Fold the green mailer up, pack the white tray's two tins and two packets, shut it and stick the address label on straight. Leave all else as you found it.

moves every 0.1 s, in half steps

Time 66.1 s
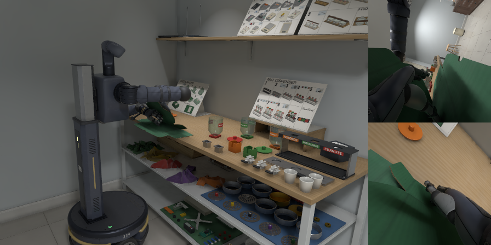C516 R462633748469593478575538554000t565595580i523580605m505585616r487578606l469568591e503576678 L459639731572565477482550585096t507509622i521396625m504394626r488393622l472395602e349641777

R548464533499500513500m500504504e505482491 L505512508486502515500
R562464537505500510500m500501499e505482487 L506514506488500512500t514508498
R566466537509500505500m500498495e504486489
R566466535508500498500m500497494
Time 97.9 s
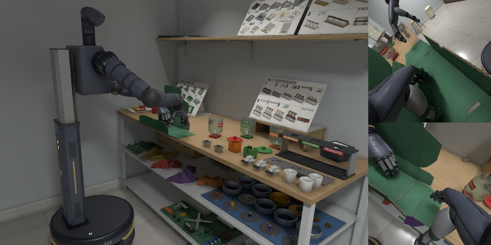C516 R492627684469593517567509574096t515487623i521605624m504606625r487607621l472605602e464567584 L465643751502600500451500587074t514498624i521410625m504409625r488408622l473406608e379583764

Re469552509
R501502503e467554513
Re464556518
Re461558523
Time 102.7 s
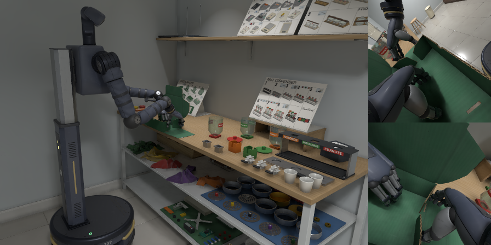C516 R486637719485596522583500556083t513498625i520597625m504596625r487596622l472597606e433606627 L465643750502600500451501587074t514499624i521410625m504409625r488408622l473406608e379583764

R463502546500486500500m500504500r500504500e516494508
R462502545502490501500t504487497i502511498m500509500r500507500l500507496e509496512
R463502538502494501500t504489497i502510497r500507500e503498514
R478502524t503490497i502508497r500506500e502498508
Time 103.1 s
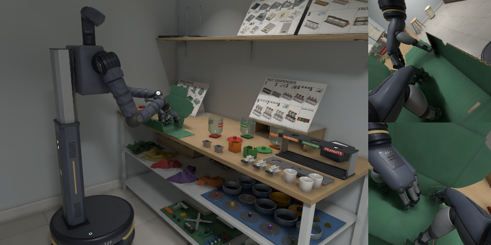C516 R478637728483596522579500562096t517486622i521607624m504605626r487605622l473602604e435605629 L465643751502600500451501587074t514499624i521410625m504409625r488408622l473406608e379583764

R495502509i501504498r500503500l499503498
Rt500497499
Rt499499499i500504498
Rt499500500
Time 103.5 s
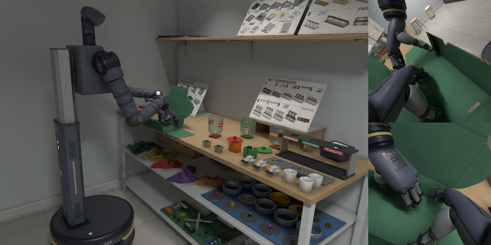C516 R477637728483596522579500562096t517483621i522606624m504606625r487607622l473601604e435605630 L465643751502600500451500587074t514498624i521410625m504409625r488408622l473406608e379582764

Rt499502500
Rt500502501i500504498
Rt499503501
hold
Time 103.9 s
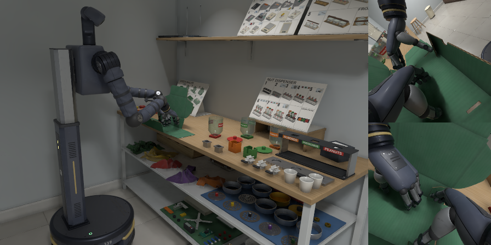C516 R477637728483596522579500562096t516486622i521606624m504606625r487607622l473601604e435605630 L465643751502600500451500587074t514499624i521410625m504409625r488408622l473406608e379582764

Rt498502500
hold
R507502497t499501500
R527504470t500501500
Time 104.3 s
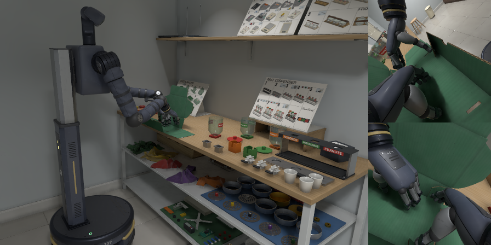C516 R478637727483596522579500562096t515488623i521606624m504606625r487607622l473601604e435605629 L465643751502600500451501587074t514498624i521410625m504409625r488408622l473406608e379582764

R550504439t500502500i499504498
R561502425t500502500
R558500430t500500501
R536500459t500498501i500501500
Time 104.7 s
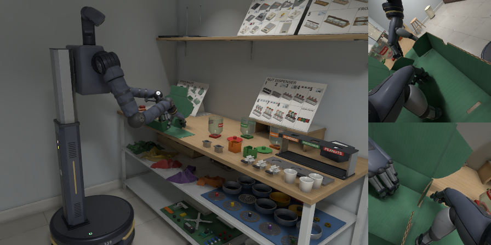C516 R490637712483596522579500562096t515489623i520606624m504606625r487607622l473601604e440603618 L465643750502600500451501587074t514499624i521410625m504409625r488408622l473406608e379583764

Rt500498500
Ri501500500
hold
hold
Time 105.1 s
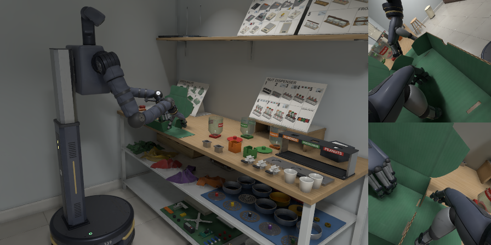C516 R491637711483596522579500562096t515488623i521606624m504606625r487607622l473601604e440602616 L465643751502600500451500587074t514499624i521410625m504409625r488408622l473406608e379582764

hold
hold
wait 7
R518498497507488509500
R533492492513478517500
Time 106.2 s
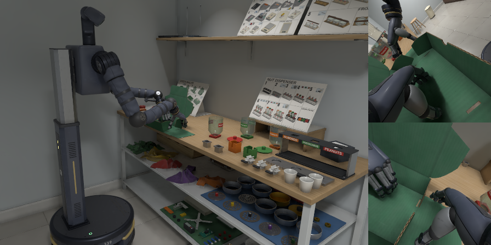C516 R493636711478594524575501566096t515488623i521606624m504606625r487607622l473601604e442601616 L465643751502600500451500587074t514498624i521410625m504409625r488408622l473406608e379583764

R541488490516476519500
R540488491518476520500
R541488494518476520500
R539490498518478520500
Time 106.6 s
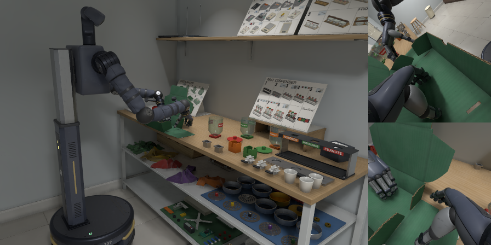C516 R500633709459586530561501579096t515488623i521606624m504606625r487607622l473601604e452595616 L465643751502600500451500587074t514499624i521410625m504409625r488408622l473406608e379583764

R535494507519484523500
R534498518521490527500
R528504531521494527500
R514506543520498528500
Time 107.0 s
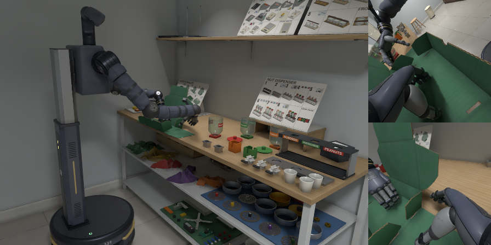C516 R506632714441570540555499584096t515488623i521606624m504606625r487607622l473601604e458591627 L465643750502600500451501587074t514499624i521410625m504409625r488408622l473406608e379583764

R483508560517500526500
R457508568514502523500
R457506537508502514500
R466502498
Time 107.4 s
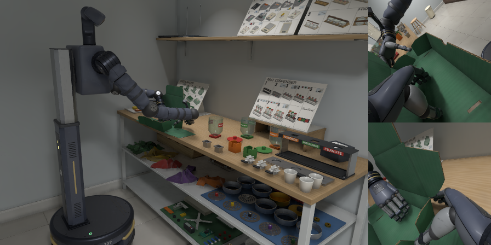C516 R498632724432557546556500583096t515488623i521606624m504606625r487607622l473601604e456592636 L465644751502600500451501587074t516499624i521410625m504410625r488408622l473406608e379582764

R470502480
R474502477
R480502483
R490502485
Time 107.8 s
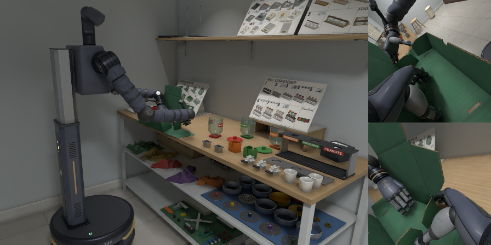C516 R493632720432558546556500583096t515488623i521608623m504606625r487607622l473601604e452596629 L465644750502600500451501587074t515499624i521410625m504410625r488408622l473406608e379583764

R525502478497498493500
R557500467490498485500i501497501
R551498449485500479500
R524498437482500475500
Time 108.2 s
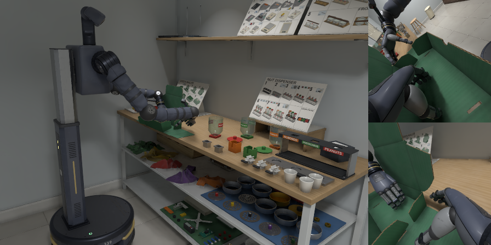C516 R501632712438567541555500583096t515488623i521605624m504606625r487607622l473602604e455594625 L465644750501600500451501587074t515499624i522410625m505409625r488408622l473406608e379582764

R496498437480500472500
R480496448483500471500e482502417
R483498471490500482500
R495500492496500495500
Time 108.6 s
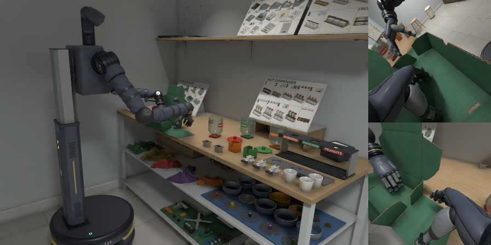C516 R498631700453582532556499583096t515488623i522605624m504606625r487607622l473602604e452594609 L464644750502600500451501587074t515499624i521410625m504409625r488408622l473406608e379583764

hold
hold
hold
hold
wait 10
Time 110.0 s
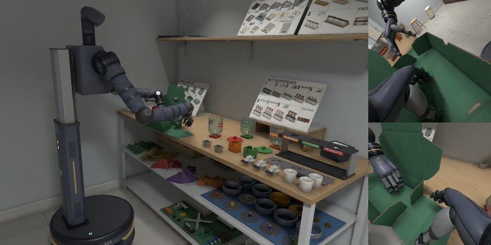C516 R498632700452582532555500583096t515488623i522605624m504606625r487607622l473602604e452594609 L464644750502600500451501587074t515499624i521410625m504409625r488408622l473406608e379583764

R469494470494496487500
R434486439489492472500
R419482428488492469500
R419480428488492469500
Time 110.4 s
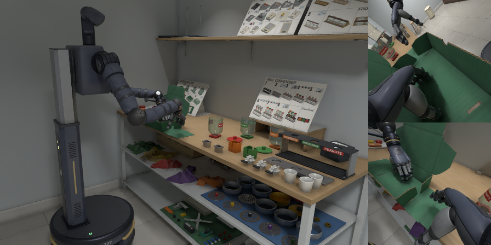C516 R485628687469592524551495586096t515488623i522605624m504606625r487607622l472602604e445593593 L464644750502600500451501587074t515499624i521410625m504409625r488408622l473406608e379583764

R420482431488492469500
R418486442488492469500e446472419
R415500479488494469500e438502460
R413514520491498472500e430536504
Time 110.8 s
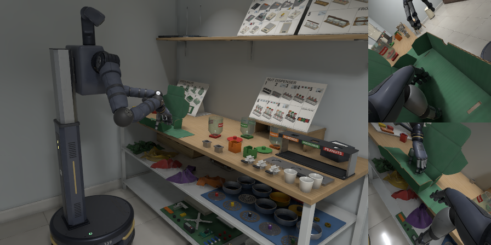C516 R467627678491599514546491589096t515488623i522605624m504606625r487607622l472602604e432589576 L464644750502600500451501587074t515499624i521410625m504409625r488408622l473406608e379583764

R417524553495502474500
R423528570497504477500
R431522580498504485500
R443516580498502492500
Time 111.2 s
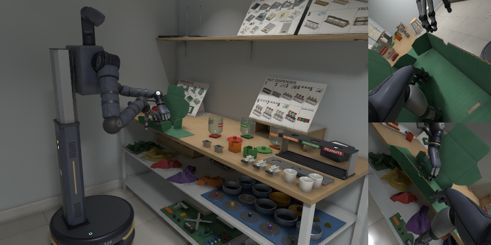C516 R450632693506599513546486587096t515488623i522605624m504606625r487607622l472602604e415602588 L464644750502600500451501587074t515499624i521410625m504409625r488408622l473406608e379583764

R481510563
R517504541
R531502523
R522502513
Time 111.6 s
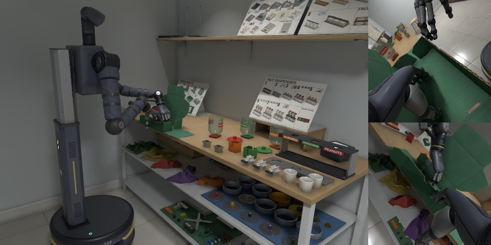C516 R452632701507599512546486588096t515488623i522605624m504606625r488604622l472602604e415606599 L465644750502600500451501587074t515499624i521410625m504409625r488408622l473406608e379583764

R501502498
R487502487r499504499
R487502490
R495502497
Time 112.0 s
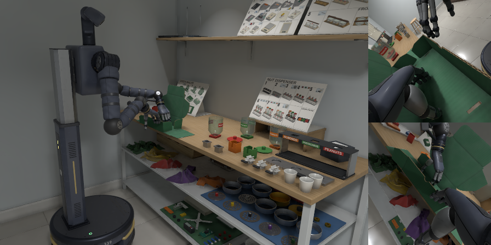C516 R450632699507599512546486588096t515488623i522605624m504606625r487607622l472602604e414606597 L464644750502600500451501587074t515499624i521410625m504409625r488408622l473406608e379583764

hold
hold
hold
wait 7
R524520475511504493500t500511501i499489501m500493500r500493500l500493503
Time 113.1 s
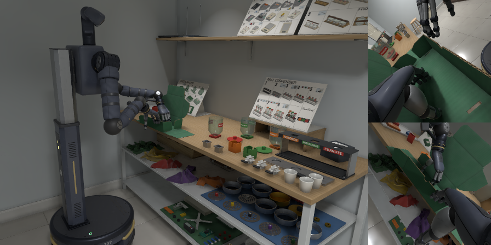C516 R450633699508599514546484587096t515488623i522605624m504606625r487607622l473601604e414606597 L465644750502600500451501587075t515499624i521410625m504409625r488408622l473406608e379583764

R545538448523508486500t500517501i499484501m500488500r500488500l500489505
R551544438526510483500t500515501i500486501m500488500r500488500l500489504
R553544439528510484500t500506500i500495500m500488500r500488500
R552546440526510483500t500503500i500498500m500499500r500491500
